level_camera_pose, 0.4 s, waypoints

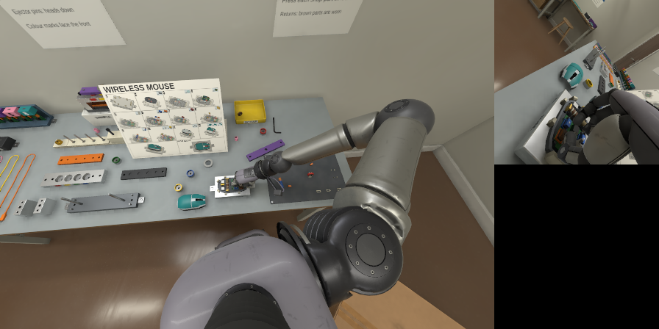R -24 640 226, -19 98 -2, -98 -19 -8, 5, tips 14 27 91, 15 52 92, 5 37 62, -8 34 55. Base. Head -20 64. Camera 684, 0 90 44, 100 0 0
R494660307481598498402481492005t500500500i500500500m500500500r500500500 B500500500 E500500

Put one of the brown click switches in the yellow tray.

R494664307481598499402481492006t500499500
